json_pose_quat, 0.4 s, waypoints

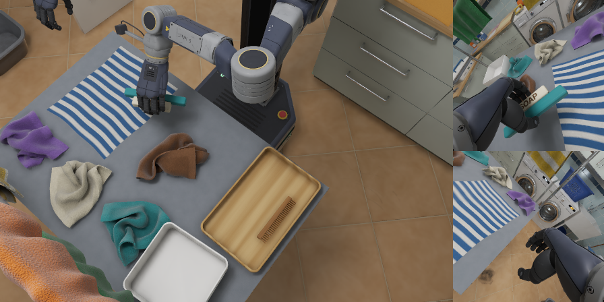R 418 -414 132, 0 0 -100, 99 17 0, 50, tips 15 15 125, 21 79 125, 4 79 125, -12 80 122, -27 82 109. L 462 -6 130, 0 0 -100, -93 -36 0, 45, tips 15 -16 124, 21 -77 126, 4 -75 125, -12 -74 121, -28 -72 110. Base. Camera 766 494 1099, -30 -23 -93, -61 79 0
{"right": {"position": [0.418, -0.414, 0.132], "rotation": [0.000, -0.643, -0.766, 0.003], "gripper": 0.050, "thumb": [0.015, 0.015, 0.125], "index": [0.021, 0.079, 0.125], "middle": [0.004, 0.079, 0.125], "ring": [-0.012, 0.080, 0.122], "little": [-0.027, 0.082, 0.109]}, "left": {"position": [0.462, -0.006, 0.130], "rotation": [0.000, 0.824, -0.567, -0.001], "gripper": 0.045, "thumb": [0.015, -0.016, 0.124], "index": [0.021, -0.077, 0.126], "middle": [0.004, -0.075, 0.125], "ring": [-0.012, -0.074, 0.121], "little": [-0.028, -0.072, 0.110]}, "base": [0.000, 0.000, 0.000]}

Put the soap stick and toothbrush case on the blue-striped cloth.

{"right": {"gripper": 0.049}, "left": {"position": [0.448, -0.156, 0.106], "rotation": [0.005, 0.670, -0.743, 0.001], "gripper": 0.030, "thumb": [0.016, -0.031, 0.122], "index": [0.021, -0.070, 0.125], "middle": [0.005, -0.069, 0.124], "ring": [-0.012, -0.072, 0.121]}}
